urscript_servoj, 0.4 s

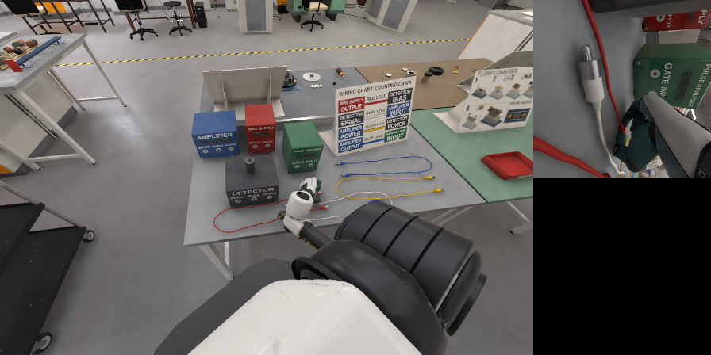R joints -22 21 102 -40 -71 30, 261 -487 863, -32 -67 -67, 90 -43 1, 3, tips 18 33 106, 19 58 108, 6 44 70, -10 40 62, -21 40 56. Torso joints 441. Base. Head -38 52. Camera 48 -50 1537, 48 -38 -79, -62 -79 0
servoj([-0.3878, 0.3680, 1.7869, -0.6961, -1.2456, 0.5203])
rq_move(248)
set_thumb([0.018, 0.033, 0.106])
set_index([0.019, 0.058, 0.108])
set_middle([0.006, 0.044, 0.070])
set_ring([-0.010, 0.040, 0.062])
set_little([-0.021, 0.040, 0.056])
set_torso([0.441])
set_base([0.000, 0.000, 0.0000])
set_head([-0.6649, 0.9075])

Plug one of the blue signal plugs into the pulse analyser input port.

servoj([-0.3932, 0.3778, 1.8195, -0.6761, -1.2661, 0.4924])
rq_move(255)
set_thumb([0.019, 0.043, 0.100])
set_index([0.021, 0.046, 0.100])
set_middle([0.006, 0.044, 0.065])
set_ring([-0.010, 0.040, 0.058])
set_little([-0.021, 0.040, 0.053])
set_base([0.000, 0.000, 0.0001])
